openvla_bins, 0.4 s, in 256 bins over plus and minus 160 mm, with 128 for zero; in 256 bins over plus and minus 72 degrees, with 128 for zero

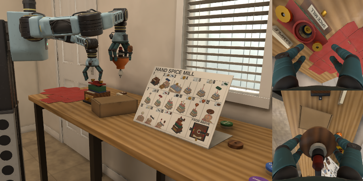R -83 -173 1282, -1 98 21, 74 -14 66, 76, tips 19 -45 131, 19 47 131, -19 47 131, -19 -45 131. L -279 -82 1574, 0 96 29, -100 0 1, 70, tips 19 43 131, 19 -43 131, -19 -42 131, -19 43 131. Base. Camera 406, 1 -98 -21

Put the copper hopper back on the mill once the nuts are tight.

128 128 128 128 128 128 140 128 128 128 128 128 128 128 128 128 127 128 128 127 108 126 128 119 126 160 128 128 128 128 128 128 128 128 128 128 128 128 128 128 128
